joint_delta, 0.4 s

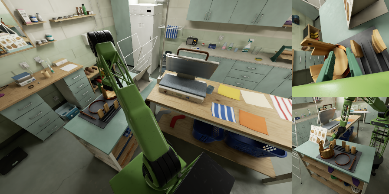R joints 9 56 107 49 -33 16, 958 -237 161, 53 -49 -69, -85 -34 -40, 32. Torso joints 887. Base. Camera 2 141 952, 54 -47 -70, -66 -75 0

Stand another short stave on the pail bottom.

R477523469727377177500 B500500500
